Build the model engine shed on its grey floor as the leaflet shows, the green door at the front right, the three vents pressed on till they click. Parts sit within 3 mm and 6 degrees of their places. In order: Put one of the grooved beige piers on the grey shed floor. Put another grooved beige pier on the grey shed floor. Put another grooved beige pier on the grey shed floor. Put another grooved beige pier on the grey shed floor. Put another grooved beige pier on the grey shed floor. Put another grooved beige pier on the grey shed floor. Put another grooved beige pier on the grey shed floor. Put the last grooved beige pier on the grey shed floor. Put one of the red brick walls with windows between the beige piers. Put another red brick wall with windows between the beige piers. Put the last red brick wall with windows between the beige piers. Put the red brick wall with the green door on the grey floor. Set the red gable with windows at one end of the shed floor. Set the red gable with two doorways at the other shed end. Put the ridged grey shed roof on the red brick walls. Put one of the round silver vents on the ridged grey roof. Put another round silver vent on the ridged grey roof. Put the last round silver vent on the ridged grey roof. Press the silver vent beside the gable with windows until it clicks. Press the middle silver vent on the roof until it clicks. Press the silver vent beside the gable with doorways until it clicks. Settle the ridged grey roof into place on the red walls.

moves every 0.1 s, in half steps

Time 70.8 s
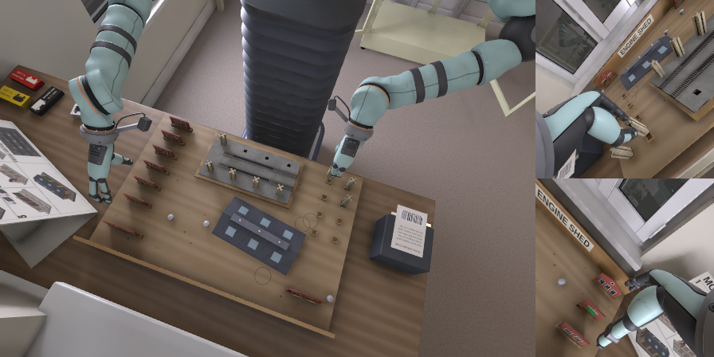C566 R419647312500600500467500406080t513490603i518589604m503590605e435594407 L547660328499600498533502594003t513472604i513449605m506463555e621583361

L415488533i501507498m500499498e440536488
L400494540e426548494
L395496542499500502500e416548496
L397498541e412544501
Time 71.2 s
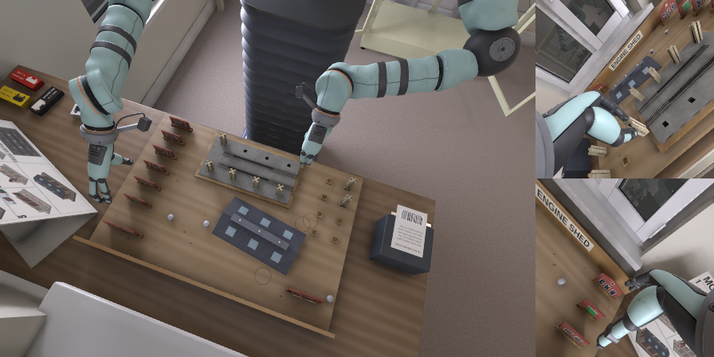C566 R419648312500600500467500406080t513490603i518589604m503590605e435594407 L526659335499600498533502594003t513472604i513449605m506462553e606593359

L397496541e407540508
L397496541e403534513
L399496541499500502500e403528515
L407496538e408520517
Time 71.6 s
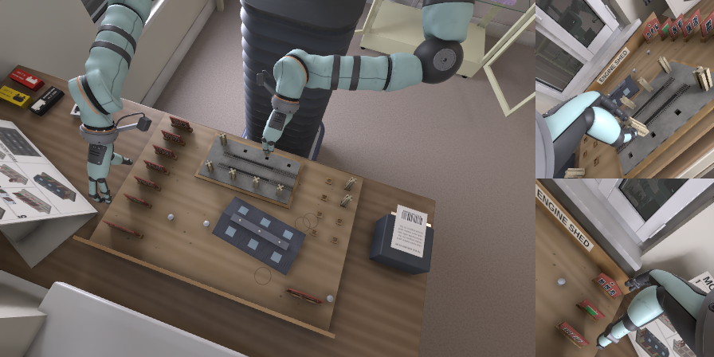C566 R419647312500600500467500406080t513490603i518589604m503590605e435594407 L503659344499600498533502594003t513472604i513449605m506462553e585600362

L417500533e418514519
L447510521e445508516
L477520511499500502500e472504511
L496518505e489502507
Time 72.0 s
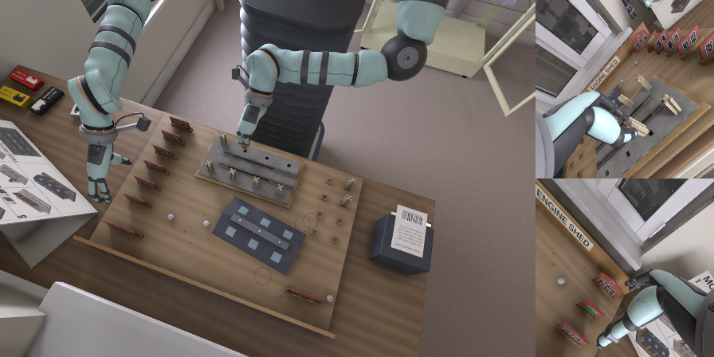C566 R418648312501600500467500406080t513490603i518589604m503590605e435594407 L490662348499600497533503594003t513472604i513449605m506462553e572603365

L503510503e495500502
hold
L503498499
hold
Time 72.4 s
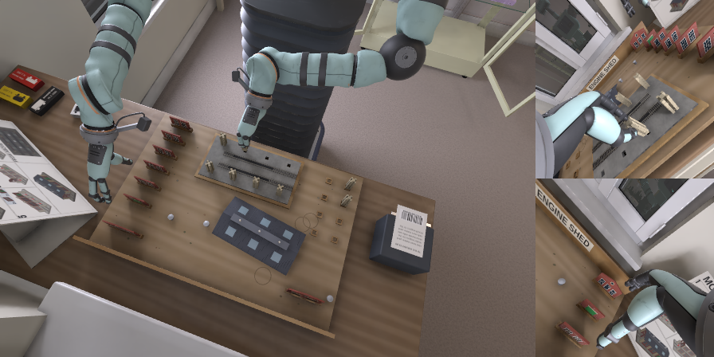C566 R419647312500600500467500406080t513490603i518589604m503590605e435594407 L490664349498600497533503594003t513472604i513449605m506462553e571603365

hold
hold
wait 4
L504498501
hold
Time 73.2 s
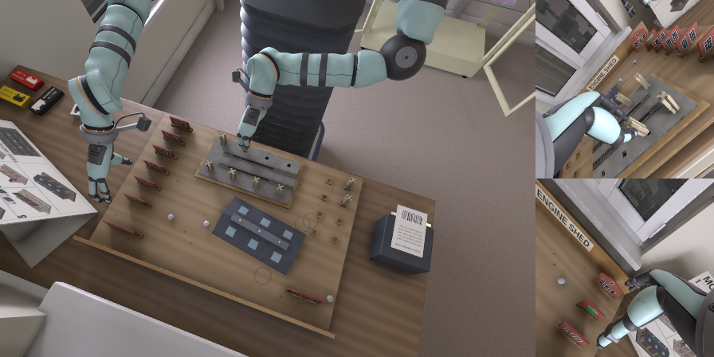C566 R418648312500600500467500406080t513490603i518589604m503590605e435594407 L490664348498600497533503594003t513472604i513449605m506462553e572603365

hold
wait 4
L501498503500498500500
hold
L501500503
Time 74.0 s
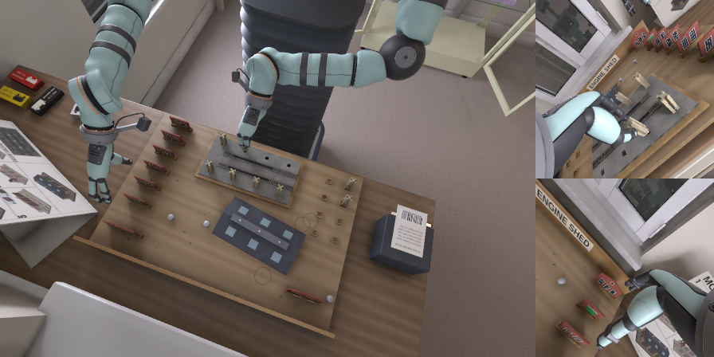C566 R418648312500600500467500406080t513490603i518589604m503590605e435594407 L490664349498600498532503595003t513472604i513449605m506462553e572603366

L502502501
L502504501499500502500
L502506501
L502506501
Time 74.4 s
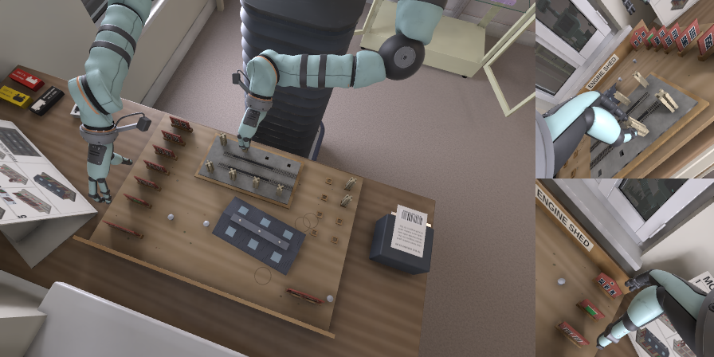C566 R418648312500600500467500406080t513490603i518589604m503590605e435594407 L490666348498600497532503595003t513472604i513449605m506462553e571603366

L502506501
hold
L501498503
L501498503
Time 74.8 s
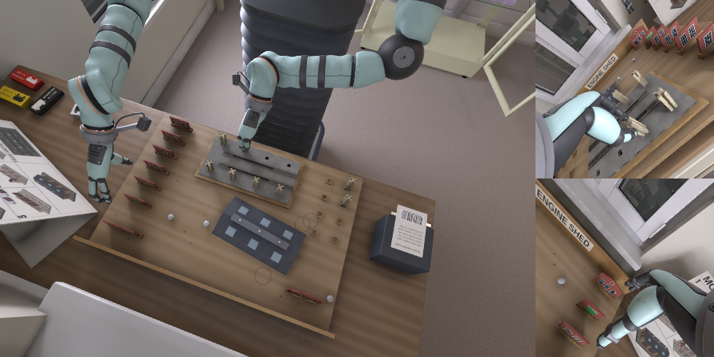C566 R418648312500600500467500406080t513490603i518589604m503590605e435594407 L490667349498600497532503595003t513471604i513449605m506462553e571604366

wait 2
Lt500497499i501504499
L502496501t500501500i500501500
Li500499500
Lt500501500i500498500
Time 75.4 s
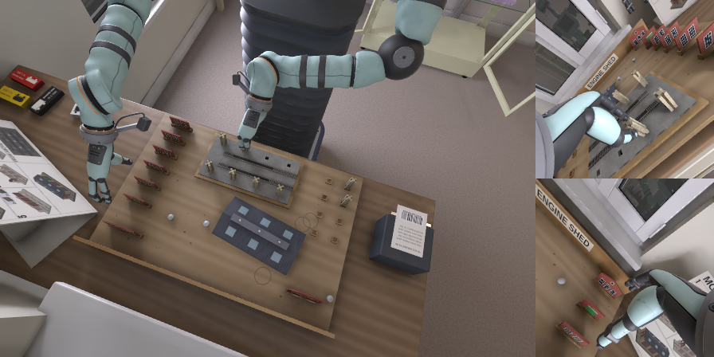C566 R418648312500600500467500406080t513490603i518589604m503590605e435594407 L490666348498600497532503595005t513473604i513449605m506462553e571604366

Lt500502500i500497500
L502492501t500503500i500497500
L502472501t500508500i499492500m500502503
L504454501t500508500m500502506
